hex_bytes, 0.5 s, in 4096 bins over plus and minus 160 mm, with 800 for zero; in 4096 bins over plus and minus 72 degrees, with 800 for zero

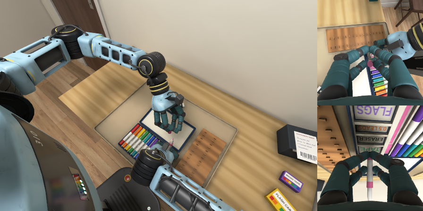R 11 588 173, 24 88 42, -83 -4 56, 0, tips 19 -8 130, 19 6 130, -19 12 131, -19 -13 132. L 35 468 222, 30 77 -56, -77 -15 -62, 0, tips 19 4 131, 19 -9 131, -19 -13 131, -19 13 131. Base. Camera 1431, -3 83 56, 100 3 0

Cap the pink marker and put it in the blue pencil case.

81980E82F80A7EC7E0FFF8008008008008008008008008008008008007FE81D81F7F180280CFFF800800800800800800800800800800800800800800800
